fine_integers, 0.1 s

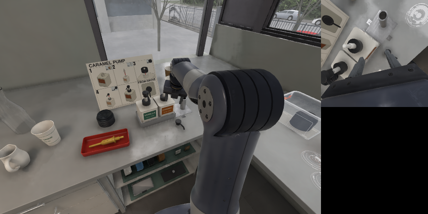R 572 -27 159, 33 -2 -94, -35 -93 -11, 63. Base. Head -10 40. Camera 25 139 590, 75 -13 -64, -17 -98 0
57214,-2680,15872,-29956,5798,-5147,6276,0,0,0,-1743,6990

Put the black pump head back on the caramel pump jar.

54673,-4674,15392,-29876,3704,-6512,5876,14,-1,3,-1739,6989
